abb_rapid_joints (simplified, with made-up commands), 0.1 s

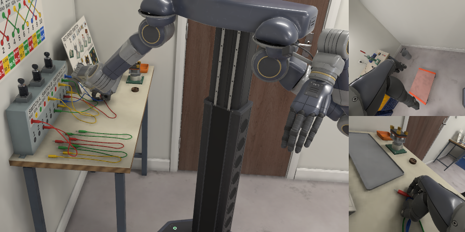R joints 74 47 67 38 -91 -63 120, -97 -686 -2, -13 -27 -95, -90 44 0, 14, tips 15 27 106, 17 67 108, 6 43 74, -10 40 66, -21 39 60. L joints -75 -66 145 130 94 -111 14, 265 367 406, 0 0 -100, -100 0 0, 96, tips 15 12 123, 21 -106 124, 4 -106 125, -13 -107 122, -28 -104 102. Torso joints 702. Base. Camera 1074 551 885, -72 -48 -50, -58 81 5
T_ROB_R: MoveAbsJ [74.1,46.6,67.4,37.7,-90.5,-62.6,120.0], v10, fine, tool0;
T_ROB_R: g_MoveTo 13.5;
T_ROB_R: Set_thumb [15.4,26.8,106.4];
T_ROB_R: Set_index [17.4,67.3,108.0];
T_ROB_R: Set_middle [5.7,43.4,74.2];
T_ROB_R: Set_ring [-9.6,39.7,66.0];
T_ROB_R: Set_little [-20.9,38.7,59.8];
T_ROB_L: MoveAbsJ [-75.4,-66.4,145.2,130.1,94.2,-111.1,13.6], v10, fine, tool0;
T_ROB_L: g_MoveTo 96.0;
T_ROB_L: Set_thumb [15.0,12.0,123.1];
T_ROB_L: Set_index [21.1,-105.7,124.2];
T_ROB_L: Set_middle [4.0,-106.2,125.3];
T_ROB_L: Set_ring [-12.6,-106.9,121.5];
T_ROB_L: Set_little [-28.2,-104.4,102.2];
Set_torso [701.6];
Set_base [0.0,0.0,0.0];

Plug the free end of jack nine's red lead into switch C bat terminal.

T_ROB_R: MoveAbsJ [75.6,46.8,66.7,35.0,-91.3,-62.8,121.7], v150, fine, tool0;
T_ROB_R: g_MoveTo 13.8;
T_ROB_R: Set_thumb [15.0,26.5,106.1];
T_ROB_R: Set_index [17.3,67.3,107.9];
T_ROB_R: Set_middle [5.6,43.5,74.3];
T_ROB_R: Set_ring [-9.6,39.7,65.9];
T_ROB_R: Set_little [-20.7,38.6,59.8];
T_ROB_L: MoveAbsJ [-75.4,-66.5,145.3,130.2,94.4,-111.2,13.8], v20, fine, tool0;
